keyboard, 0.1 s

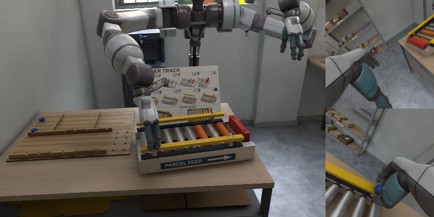R -61 526 859, 3 100 -4, 10 -5 -99, 39, tips 20 28 153, 34 88 155, 9 87 155. L 601 332 1311, 0 100 0, -4 0 100, 119, tips 21 14 152, 30 -130 154, 6 -130 154. Base. Camera 1512, -2 42 91, 100 5 0

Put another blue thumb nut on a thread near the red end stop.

R> d1 r6 x1
